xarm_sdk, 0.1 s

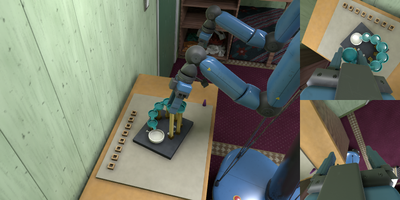R 523 -200 153, 17 0 -98, 0 -100 0, 94. L 454 344 219, 21 40 -89, 52 -81 -25, 44. Camera 175 1003 935, 36 -63 -69, -88 -47 -3
right.set_servo_cartesian([523.4, -200.2, 153.1, -179.8, -10.0, 0.2])
right.set_gripper_position(850)
left.set_servo_cartesian([454.3, 344.0, 219.4, -164.5, -22.3, 26.8])
left.set_gripper_position(396)

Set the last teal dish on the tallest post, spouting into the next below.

right.set_servo_cartesian([523.4, -200.3, 153.1, -179.8, -10.0, 0.2])
left.set_servo_cartesian([452.9, 348.2, 216.2, -170.0, -21.7, 28.8])
left.set_gripper_position(310)
